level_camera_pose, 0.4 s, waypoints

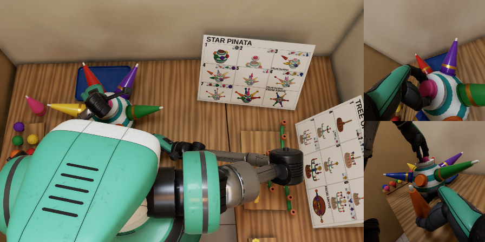R -156 1220 375, -75 60 -30, -47 -15 87, 40, tips 16 17 124, 24 70 125, 7 74 125, -10 41 57, -22 41 52. L -292 1104 530, -1 100 0, 46 0 -89, 39, tips 12 -19 124, 25 -73 126, 6 -73 125, -10 -43 56, -22 -41 51. Base. Camera 1312, 0 92 38, 100 0 0
R461805344425560470453485587040t500500500i500500500m500500500r500500500l500500500 L427776383499600500546500411039t500500500i500500500m500500500r500500500l500500500 B500500500

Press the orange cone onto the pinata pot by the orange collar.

R461797344419556482452454575025t502527494i498487497m499488497l500501499 L427777383500600499547500412024t515472492i497515497m500512497r500501500
